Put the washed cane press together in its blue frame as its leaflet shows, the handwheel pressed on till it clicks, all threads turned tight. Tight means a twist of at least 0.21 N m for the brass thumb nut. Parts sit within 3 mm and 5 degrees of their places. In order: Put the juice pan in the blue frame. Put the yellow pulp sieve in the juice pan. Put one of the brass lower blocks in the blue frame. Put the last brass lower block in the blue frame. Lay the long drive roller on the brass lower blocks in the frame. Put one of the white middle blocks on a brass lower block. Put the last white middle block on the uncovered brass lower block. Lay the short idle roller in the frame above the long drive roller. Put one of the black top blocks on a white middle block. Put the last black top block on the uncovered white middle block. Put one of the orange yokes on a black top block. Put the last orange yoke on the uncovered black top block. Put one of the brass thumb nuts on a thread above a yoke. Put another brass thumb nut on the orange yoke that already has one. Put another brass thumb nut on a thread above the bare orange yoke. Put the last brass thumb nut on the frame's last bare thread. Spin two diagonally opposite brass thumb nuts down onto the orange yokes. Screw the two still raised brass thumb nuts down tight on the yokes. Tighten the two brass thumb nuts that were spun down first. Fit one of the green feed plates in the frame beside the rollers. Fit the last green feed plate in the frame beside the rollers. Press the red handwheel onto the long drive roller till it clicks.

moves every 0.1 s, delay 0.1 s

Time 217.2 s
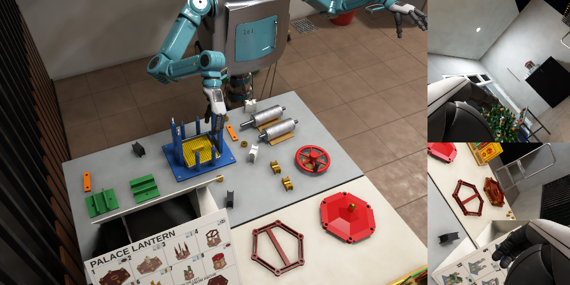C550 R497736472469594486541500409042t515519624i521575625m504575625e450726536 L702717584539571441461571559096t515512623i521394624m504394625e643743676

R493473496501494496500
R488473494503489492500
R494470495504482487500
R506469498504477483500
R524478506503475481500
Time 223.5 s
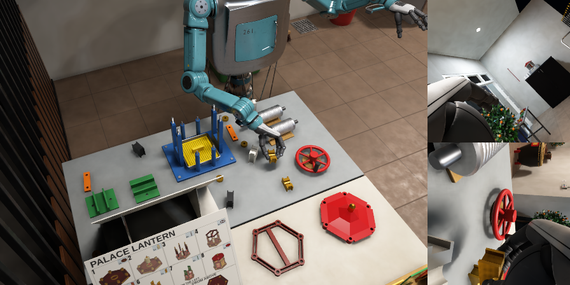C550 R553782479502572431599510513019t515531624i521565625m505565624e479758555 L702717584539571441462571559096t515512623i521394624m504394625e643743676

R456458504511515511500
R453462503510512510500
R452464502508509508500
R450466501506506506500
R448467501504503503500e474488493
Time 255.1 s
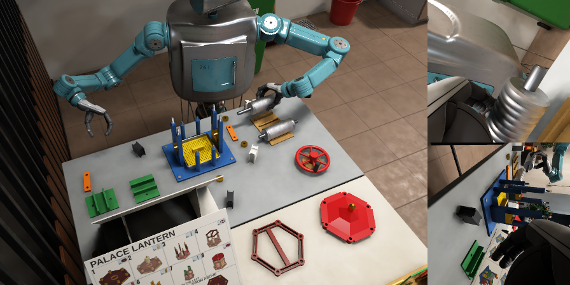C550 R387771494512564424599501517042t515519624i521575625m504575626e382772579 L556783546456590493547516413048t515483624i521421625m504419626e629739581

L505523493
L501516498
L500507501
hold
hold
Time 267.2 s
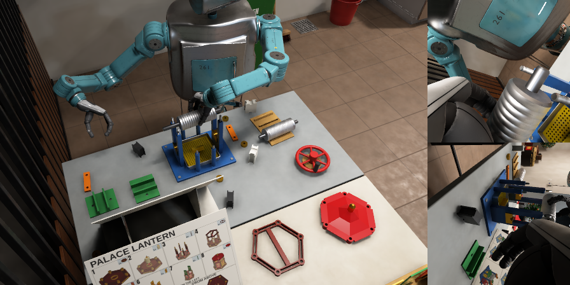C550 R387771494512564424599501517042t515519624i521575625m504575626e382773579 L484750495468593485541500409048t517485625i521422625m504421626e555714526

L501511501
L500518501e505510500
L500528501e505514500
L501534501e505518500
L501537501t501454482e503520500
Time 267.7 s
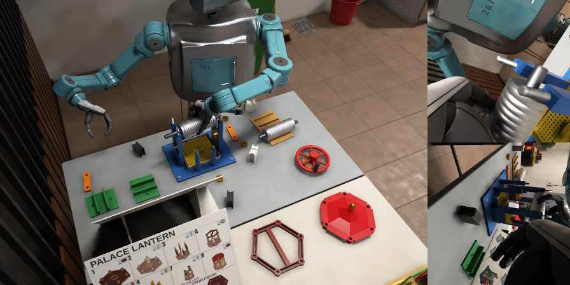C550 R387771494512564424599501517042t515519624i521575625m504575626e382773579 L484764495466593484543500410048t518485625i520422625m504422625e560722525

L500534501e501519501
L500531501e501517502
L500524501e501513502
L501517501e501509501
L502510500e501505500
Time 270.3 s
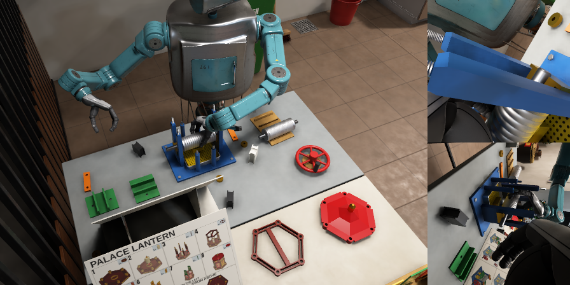C550 R397761494509565425599502513042t515519624i521575625m504575626e380771577 L484781496466593485543501410052t514488624i521421625m504420626e560732526

R547463500502504499500 L500498500t500501500i500498500m500498500
R550464500502504499500 L502490501500499500500t500504499i500495500m500495500
R552466500501504499500 L504479502t501506499i500493500m500494500
R555468500501504499500 L506466503t501509500i500489500m500489500
R555471499501504499500 L508456504i500491500m500491500e512476500
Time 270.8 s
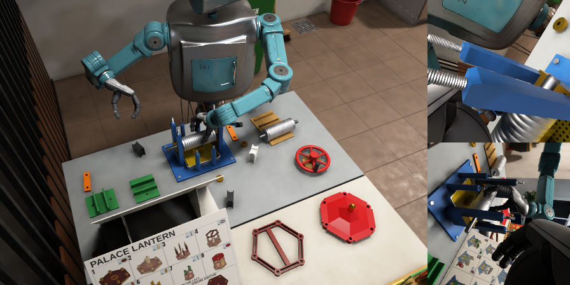C550 R421744494503568426600501505042t515519624i521575625m504575626e376763569 L485775496466593484544501410062t514492624i521414626m504414626e561730526

R550476499501503499500 L507455511i500495500m500495500e515474501
R544481500501502499500e494462475 L506459518t500501500i500500499m500500499
R541484500501502499500e507478465 L506462522500500500500i500502500m500502500
R543486499501503499500e521491453 L514466525500499500500i500501500
R546486499501503499500e532495446 L521470528
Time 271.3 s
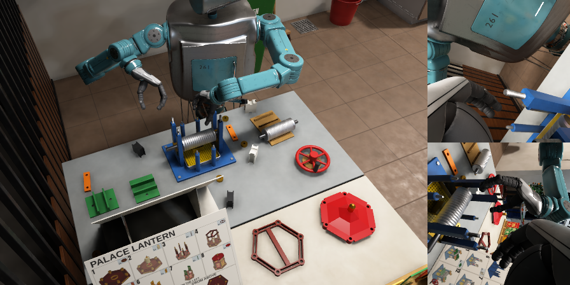C550 R448733494498570429600500498042t515519624i521575625m504575626e375743549 L490751506466593483544500410073t515497624i521409625m504409625e572716527

R551487500501503499500 L531476531
R556488500502504499500 L543484533501500499500
R561490499502504499500 L552496532e554502523
R563493500502504499500 L557507529e555507528
R563497500501504500500 L558515525502500500500e552512532
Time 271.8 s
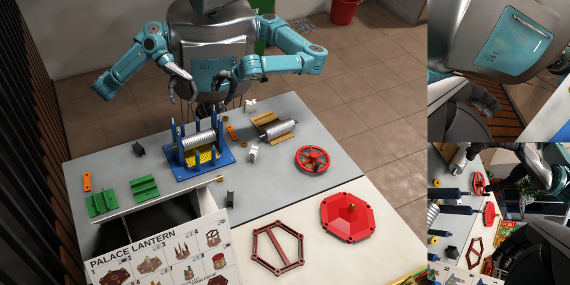C550 R474728494494572431600499491042t515519624i521575625m504575626e396738526 L510744521467593483545499411073t515497624i521409625m504409626e592714534

R562501500501504500500 L558521521502499499500e550516537
R562506500502504499500 L557525516e544517539
R561512500502504499500 L556529513e539518541
R559518500502504499500 L555532509501500499500e533516541
R558523500501504499500e541490497 L554535505e527514540
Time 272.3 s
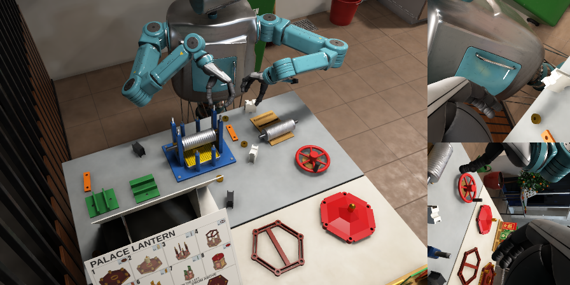C550 R510732494488575435598500482042t515519624i521575625m504575626e434732511 L543759531468593483546500411073t515497624i521409625m504409626e620723559

R554530499501504499500e535491500 L552536501e520512535
R548537499502504499500e535505503 L549537496500499498500
R543545499503504499500e534520506 L543535490
R537550498502504499500e528524508 L534531485
R528554499502504499500 L523525484
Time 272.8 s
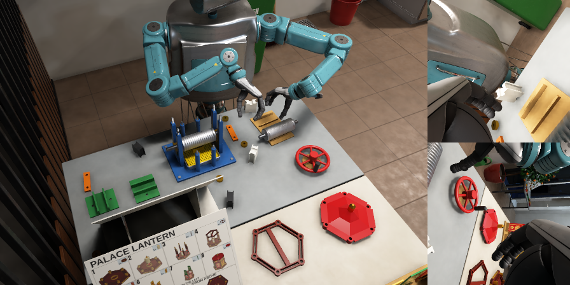C550 R535752494483577438596500473042t515519624i521575625m504575626e453735513 L567777528469594484547500412073t515497624i521409625m504409626e627729571

R521556499502503499500e512522507 L512520487
R514553499502503499500e505510503 L505513491500499499500
R507547499502503499500e501503501 L502506496
R502538499502502499500e499507502
R501529500501501499500e499512503
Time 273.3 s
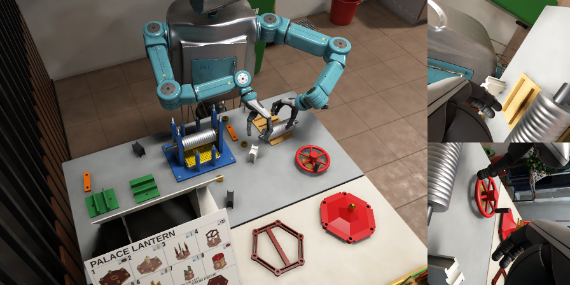C550 R542776494480578441595500468042t515519624i521575625m504575626e458740515 L571783524470594484548500412073t515497624i521409625m504409626e626731569

R500519500
R500509500
hold
hold
hold
hold
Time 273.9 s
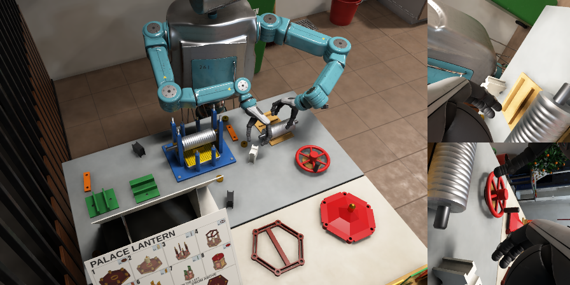C550 R542782494480579442594500467042t515519624i521575625m504575626e457744516 L571783524470594484548500412073t515497624i521409625m504409626e626731569

hold
L500500499
hold
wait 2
R499509500
R498519501
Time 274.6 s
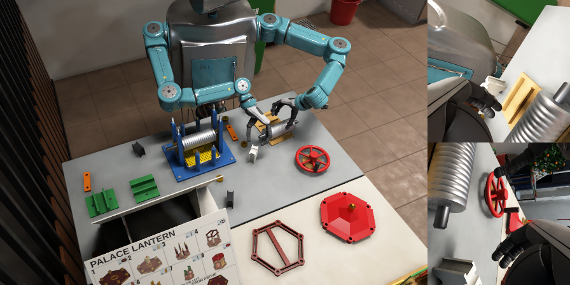C550 R542782494480579442594500467042t515519624i521575625m504575626e457744516 L571783523470594484548500412073t515497624i521409625m504409626e626731569

R499524501501501500500
R500525500
R500521501500500500500
R500516500t500503500i500497500m500497500
R499509500t500505500i500495500m500494500
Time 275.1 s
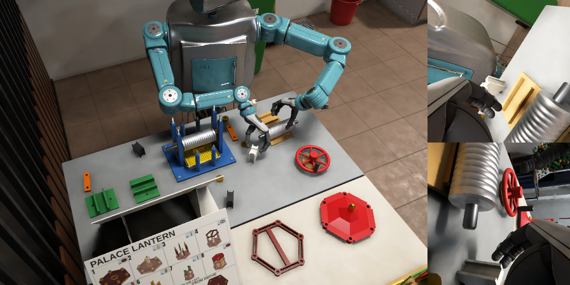C550 R542794495479579442594500466042t515519624i521575625m504575626e457750518 L571783523470594484548500412073t515497624i521409625m504409626e626731569

Ri500495500
Rt500504500i500495500m500494500
Rt500503500i500495500m500494500
Rt500503500i500495500m500494500
Rt500504500i500495500m500494500
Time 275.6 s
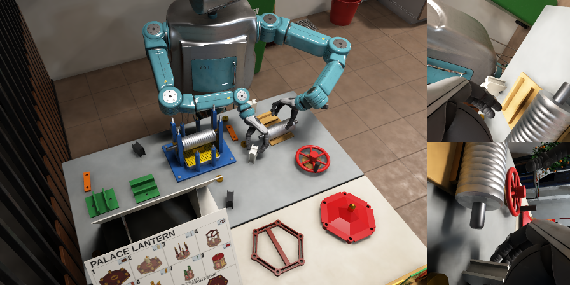C550 R541796495479579442594500466028t515524624i521568625m504567626e457751519 L571783523470594484548500412073t515497624i521409625m504409626e626731569

Rt500504500i500495500m500494500
Rt500499500i500495500m500499499
Ri500494500m500500499
Rt500506499i500497499m500497499
Rt501516496i499494497m500494498
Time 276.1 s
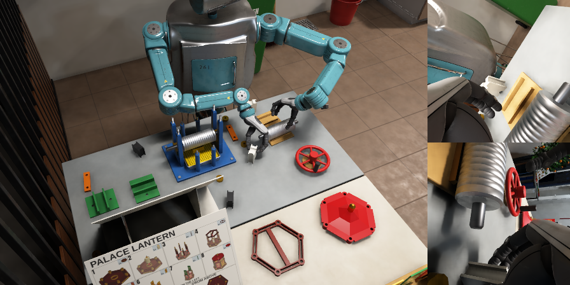C550 R541796495479579442594500467024t515524624i522562626m504563625e457751519 L571783523470594484548500412073t515497624i521409625m504409626e626731569

Rt502524493i499490495m500491497
Ri499488496
hold
hold
R501491500
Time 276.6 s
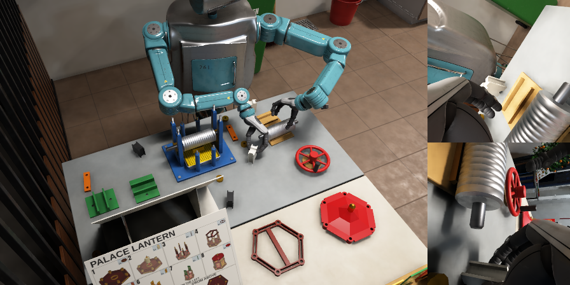C550 R541796495479579442594500467020t515527624i521562625m504562625e457751519 L571783523470594484548500412073t515497624i521409625m504409626e626731569

R500481500500499500500e500487495
R499469501500496500500
R496461501500493500500
R491453503500489500500
R484447504500486500500
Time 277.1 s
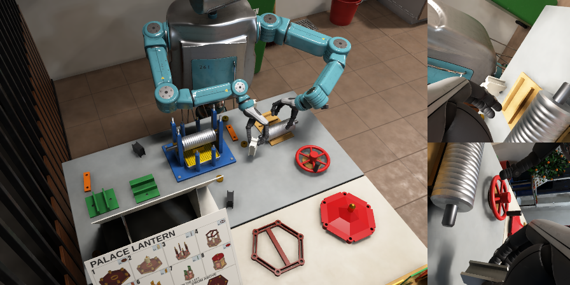C550 R541781495484579441597500474020t516528624i521562625m504562626e455745516 L571783523470594484548500412073t515497624i521409625m504409626e626731569

R478446506500484500500e466467489
R474447508500484501500
R470448509500484501500
R467450510501484500500
R464453511501484500500
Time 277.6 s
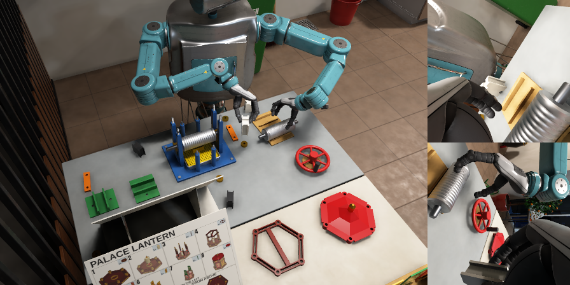C550 R528753499502579438600500503020t516528624i521562625m504562626e437729511 L571783523470594484548500412073t515497624i521409625m504409626e626731569

R461456512500484500500
R459461512500485500500
R459467512501486500500
R462479511501487501500
R468491510500489501500
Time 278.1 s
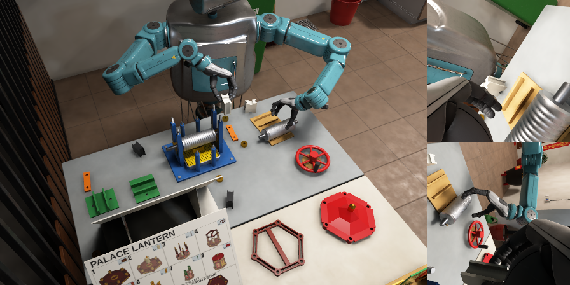C550 R508733506519579441595500530020t516528624i521562625m504562626e413720515 L571783523470594484548500412073t515497624i521409625m504409626e626731569

R479505506500493500500
R490513502501496500500
R497511500t501520494m501491496
R500504500
hold
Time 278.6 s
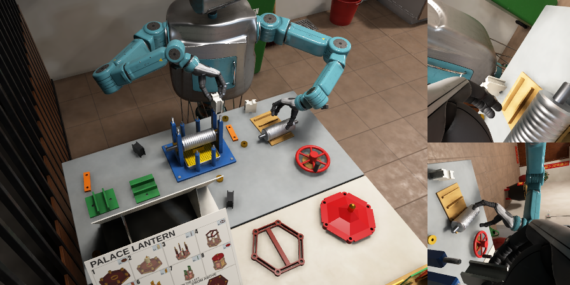C550 R501736508524579444592500540020t515527624i521562625m504562625e402723520 L571783523470594484548500412073t515497624i521409625m504409626e626731569

hold
R500504501499498500500
R501508502498497499500
R501511502498498499500
R500512501
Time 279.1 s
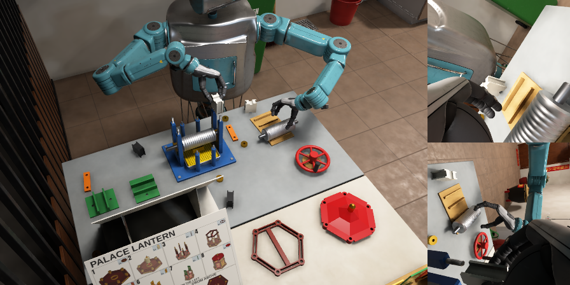C550 R501738508526578443591500542020t515527624i521562625m505562625e402725520 L571783523470594484548500412073t515497624i521409625m504409626e626731569

R500512500
R500512500
R500512500
R500512500
R500512500
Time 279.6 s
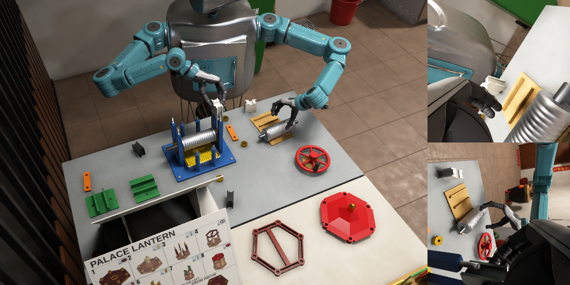C550 R501745508526578443591500542020t515527624i521562625m505562625e400730521 L571783523470594484548500412073t515497624i521409625m504409626e626731569

R500513500
R500515500
R499518500
R499526500e495512505
R500534500e495516506
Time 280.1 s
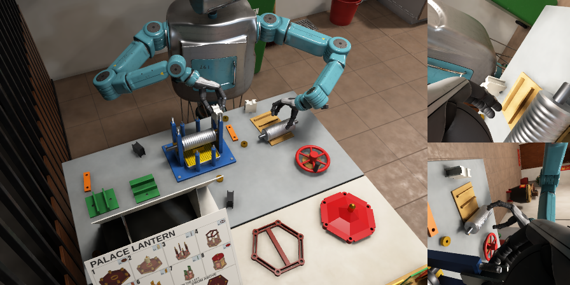C550 R501753508526578443591500542020t516527624i521562625m505562625e399733522 L571783523470594484548500412073t515497624i521409625m504409626e626731569

R500537500
R500534500 L500500500
R500526500
R500518500
R500509500
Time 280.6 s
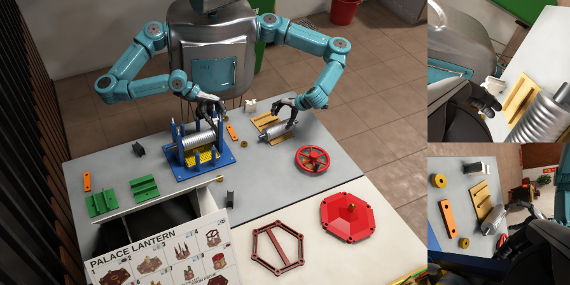C550 R501770508527578443591500542020t516527624i521562625m505562625e397743526 L571783523470594484548500412073t515497624i521409625m504409626e626731569

hold
R500501500
hold
Rt500515496i500491497m500493497
Rt500505499i500497499m500497499
Rt500499500i500501500m500501500
Rt500499500
Rt500498500i500502500m500502500
Rt500498500i500502500m500502500
Rt500495500i500508500m500508500
Rt500494500i500509500m500509500
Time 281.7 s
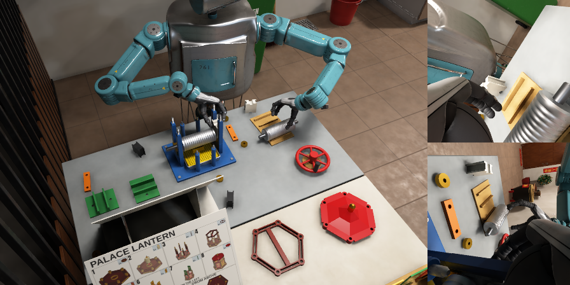C550 R501771508526578443591500542025t515525624i521565625m505565626e397744526 L571783523470594484548500412073t515497624i521409625m504409626e626731569

Rt500496500
Rt500499500
R499499501
R497492506
R495484512t500498500i500502500m499502500
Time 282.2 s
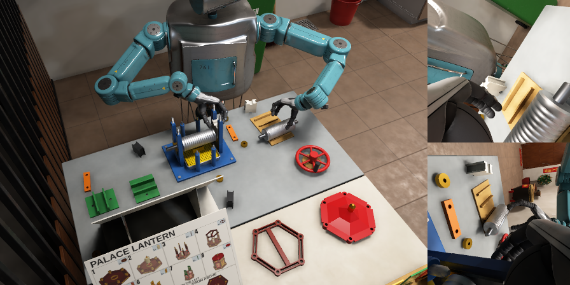C550 R501771509526578443591500542038t515520624i521573625m505573626e397744526 L571783523470594484548500412073t515497624i521409625m504409626e626731569

R493477517500498500500
R493473520500495500500
R501475526500487500500
R512481533500479500500
R524491538501474501500
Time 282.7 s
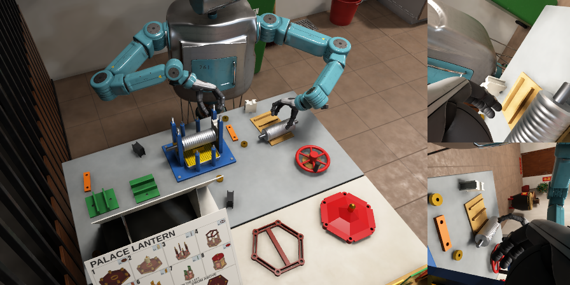C550 R499759518532577445587500550042t515518624i521575625m504575626e395737526 L571783523470594484548500412073t515497624i521409625m504409626e626731569

R532501541501471501500
R536509541500470500500
R537513538500470500500
R538518536501470501500
R538522535501470501500
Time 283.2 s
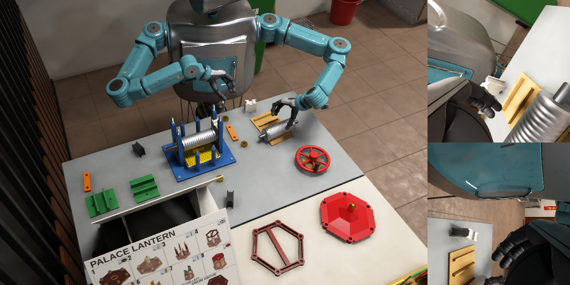C550 R516760540554578468550501587042t515518624i521575625m504575626e414739517 L571783523470594484548500412073t515497624i521409625m504409626e626731569

R536525532500471500500
R532528528500473500500
R525529521500476500500
R518528515500480500500
R511524508500487500500e518510506
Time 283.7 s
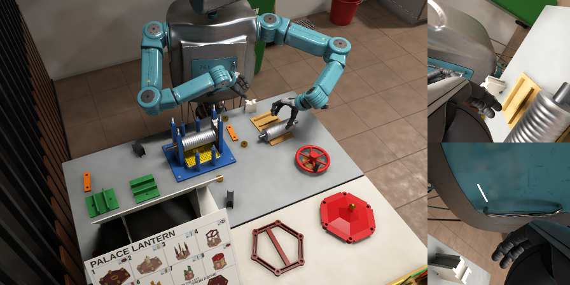C550 R535775558561579501497500600042t515518624i521575625m504575626e444751516 L571783523470594484548500412073t515497624i521409625m504409626e626731569

R505519503500492500500e508506504
R501511500
hold
hold
L500500500
